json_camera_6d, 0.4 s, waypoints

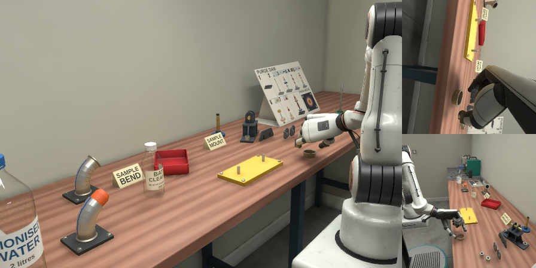R 431 44 1428, 9 34 93, -100 0 10, 40, tips 21 24 176, 21 109 178, 9 62 105, -14 57 94, -30 55 85. Base. Camera 525, -4 -96 -29
{"arm": {"position": [0.431, 0.044, 1.428], "rotation": [-0.034, 0.939, -0.343, -0.995, -0.001, 0.097], "gripper": 0.040, "thumb": [0.021, 0.024, 0.176], "index": [0.021, 0.109, 0.178], "middle": [0.009, 0.062, 0.105], "ring": [-0.014, 0.057, 0.094], "little": [-0.030, 0.055, 0.085]}, "base": [0.000, 0.000, 0.000]}

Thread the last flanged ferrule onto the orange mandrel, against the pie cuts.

{"arm": {"position": [0.430, 0.076, 1.437], "rotation": [-0.029, 0.941, -0.338, -0.995, 0.005, 0.099], "gripper": 0.040, "thumb": [0.021, 0.024, 0.176], "index": [0.021, 0.109, 0.178], "middle": [0.009, 0.062, 0.105], "ring": [-0.014, 0.057, 0.093], "little": [-0.030, 0.055, 0.084]}, "base": [0.000, 0.000, 0.000]}
